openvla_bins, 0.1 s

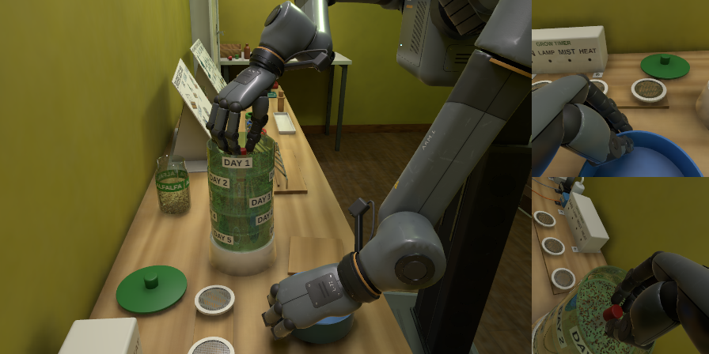R -42 -54 675, -9 90 43, -72 24 -65, 19, tips 17 29 124, 25 64 125, 6 64 125, -14 64 121. L 27 202 587, -24 56 79, 91 -16 39, 1, tips 17 -36 124, 24 -53 125, 6 -54 125, -13 -53 121. Base. Camera 1273, 1 -90 -43

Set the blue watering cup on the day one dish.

128 128 128 128 128 128 50 128 128 128 128 128 128 128 128 128 128 128 128 128 128 128 128 128 128 1 128 128 128 128 128 128 128 128 128 128 129 128 128 128 128
